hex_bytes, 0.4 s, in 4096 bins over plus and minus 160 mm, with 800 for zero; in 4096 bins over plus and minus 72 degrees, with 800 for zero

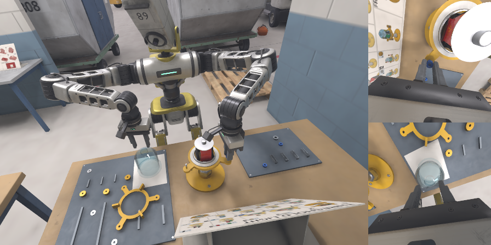R -229 518 521, 0 100 0, -100 0 1, 45. L 112 520 439, 0 100 0, -18 0 98, 16. Base. Camera 676, -6 63 78, 100 10 0

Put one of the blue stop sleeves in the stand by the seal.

8008008008008008009737FD7F98D28008007F9FF7800800800
